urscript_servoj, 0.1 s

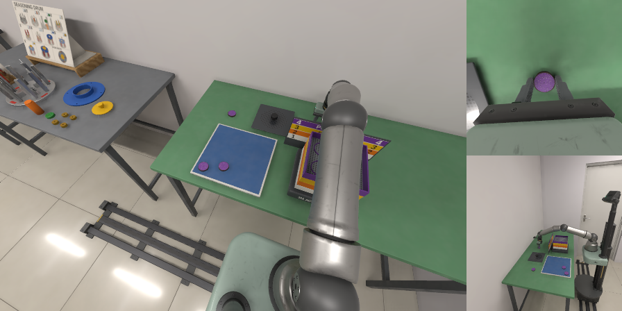R joints -8 65 -19 54 21 55 -10, 768 -3 16, 15 0 -99, 0 -100 0, 44. Torso joints 508. Base. Camera -1 175 688, 53 20 -83, 36 -93 0
servoj([-0.1357, 1.1365, -0.3249, 0.9385, 0.3621, 0.9615, -0.1722])
rq_move(152)
set_torso([0.508])
set_base([0.000, 0.000, 0.0000])

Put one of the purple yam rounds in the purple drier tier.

servoj([-0.1367, 1.1210, -0.3267, 0.9394, 0.3583, 0.9756, -0.1703])
rq_move(158)
